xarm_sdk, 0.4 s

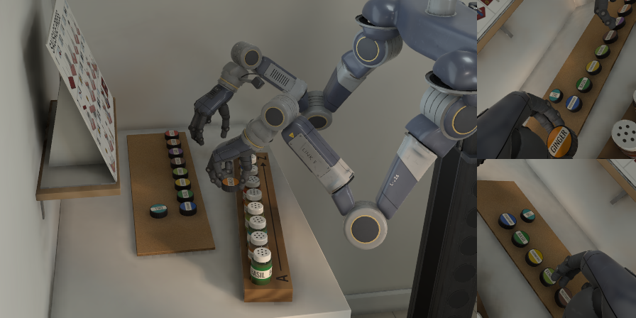R 509 -248 975, 0 0 -100, 93 37 0, 58, tips 15 10 125, 23 83 126, 7 83 126, -10 40 65, -22 39 58. L 507 27 990, 1 0 -100, -85 52 0, 35, tips 15 -21 124, 24 -71 125, 6 -70 125, -10 -43 56, -22 -42 51. Base. Camera 759 1364 1772, -17 -87 -47, -98 18 3
right.set_servo_cartesian([509.0, -248.4, 975.0, 180.0, 0.0, 111.6])
right.set_gripper_position(509)
right.move_thumb(14.8, 10.5, 124.6)
right.move_index(23.4, 83.2, 125.7)
right.move_middle(6.8, 82.8, 125.8)
right.move_ring(-9.9, 40.0, 64.8)
right.move_little(-21.8, 39.2, 58.4)
left.set_servo_cartesian([506.8, 27.4, 989.9, -179.7, 0.1, -121.3])
left.set_gripper_position(306)
left.move_thumb(15.3, -20.9, 124.2)
left.move_index(24.1, -70.8, 125.2)
left.move_middle(6.0, -70.1, 125.2)
left.move_ring(-9.9, -43.0, 56.0)
left.move_little(-21.9, -41.8, 50.7)
base.move(0.0, 0.0, 0.0)

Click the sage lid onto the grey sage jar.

right.set_servo_cartesian([569.5, -317.5, 935.7, 180.0, 0.1, 114.6])
right.set_gripper_position(514)
right.move_thumb(14.7, 10.6, 124.6)
right.move_index(23.4, 83.1, 125.8)
right.move_middle(6.8, 83.0, 125.8)
right.move_ring(-9.9, 40.0, 65.5)
right.move_little(-21.7, 39.2, 58.9)
left.set_servo_cartesian([475.0, 33.8, 1007.8, -180.0, -0.2, -123.2])
left.set_gripper_position(173)
left.move_thumb(19.2, -60.5, 109.3)
left.move_index(21.4, -51.0, 119.3)
left.move_middle(5.6, -50.1, 117.2)
left.move_ring(-10.0, -43.2, 55.9)
left.move_little(-21.2, -40.9, 51.4)
